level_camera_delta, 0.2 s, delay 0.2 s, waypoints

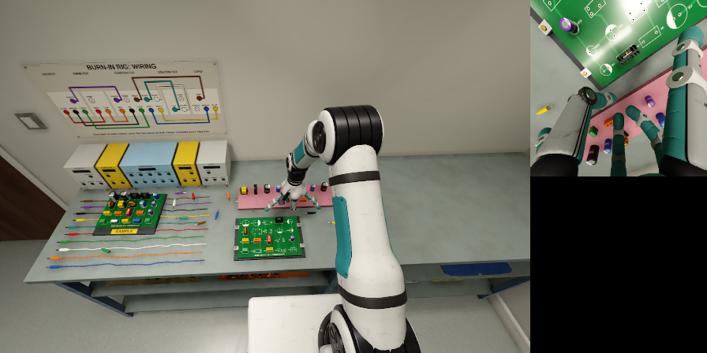R 115 834 578, -1 100 -1, -5 1 100, 23, tips 0 -19 145, 109 -35 133, 12 16 146, -12 16 146, -112 -36 130. Base. Camera 921, 0 75 66, 100 0 0

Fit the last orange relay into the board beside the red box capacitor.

R563516559500500501502t500498501i503500497m501501501r499501501l499499500 B500500500
